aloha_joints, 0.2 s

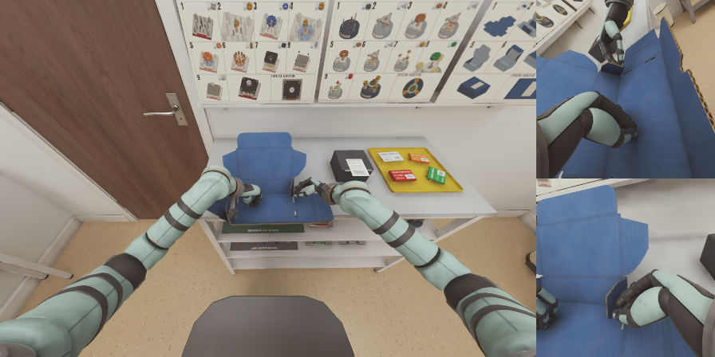R joints 24 40 -31 110 57 -55 88, 481 -97 43, 1 78 -63, 98 -13 -14, 4, tips 12 30 104, 18 47 105, 3 47 105. L joints 33 23 -31 104 68 -90 20, 452 51 15, 0 0 -100, -58 82 0, 0, tips 13 -34 104, 18 -43 105, 3 -45 104. Torso joints 284. Base. Head 0 45. Camera 113 0 549, 65 0 -76, 0 -100 0
[0.571, 0.408, -0.546, 1.824, 1.187, -1.570, 0.346, 0.00, 0.013, -0.034, 0.104, 0.018, -0.043, 0.105, 0.003, -0.045, 0.104, 0.419, 0.701, -0.545, 1.915, 0.998, -0.952, 1.539, 0.05, 0.012, 0.030, 0.104, 0.018, 0.047, 0.105, 0.003, 0.047, 0.105, 0.284, 0.000, 0.000, 0.000, 0.001, 0.780]

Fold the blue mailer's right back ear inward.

[0.560, 0.401, -0.550, 1.806, 1.167, -1.544, 0.323, 0.00, 0.013, -0.035, 0.103, 0.018, -0.044, 0.104, 0.004, -0.045, 0.105, 0.416, 0.657, -0.542, 1.944, 0.891, -1.037, 1.633, 0.03, 0.012, 0.032, 0.105, 0.018, 0.048, 0.105, 0.003, 0.046, 0.105, 0.283, 0.000, 0.000, 0.000, 0.001, 0.780]
